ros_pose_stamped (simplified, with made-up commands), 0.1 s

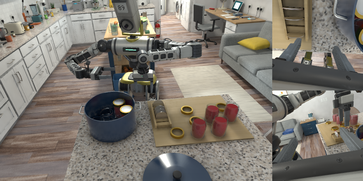R 298 -90 1129, -15 99 0, 99 15 1, 103. L 397 146 1078, 1 0 -100, 13 -99 0, 77. Base. Camera 1315 364 1664, -82 -24 -53, -24 97 -7
right_pose: {position: {x: 0.2978, y: -0.0905, z: 1.1289}, orientation: {x: -0.457, y: -0.537, z: -0.466, w: 0.534}}
right_gripper: {position: 0.1035}
left_pose: {position: {x: 0.3973, y: 0.1463, z: 1.0775}, orientation: {x: 0.998, y: 0.064, z: 0.003, w: 0.001}}
left_gripper: {position: 0.0768}
base: {forward: 0.0000, left: 0.0000, turn_left: 0.000}

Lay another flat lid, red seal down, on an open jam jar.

right_pose: {position: {x: 0.2976, y: -0.0903, z: 1.1292}, orientation: {x: -0.457, y: -0.538, z: -0.466, w: 0.534}}
left_pose: {position: {x: 0.3716, y: 0.1989, z: 1.0615}, orientation: {x: 0.992, y: 0.129, z: 0.003, w: 0.000}}
